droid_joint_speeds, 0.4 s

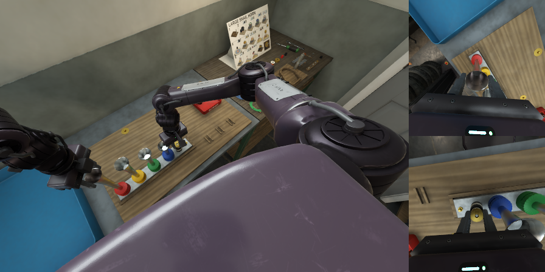R joints 67 29 -91 85 -75 -19 138, 461 -112 92, 0 0 -100, -10 100 0, 27. L joints 119 42 -128 119 -65 10 -137, 419 186 258, 0 0 -100, 87 -48 0, 50. Torso joints 907. Camera 113 -35 751, 41 -28 -87, -55 -83 0

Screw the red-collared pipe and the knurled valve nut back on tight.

[-0.06, 0.00, 0.09, -0.01, -0.04, -0.05, 0.46, 1.00, 0.00, 0.00, 0.00, 0.00, 0.00, 0.00, 0.00, 0.64, 0.000]
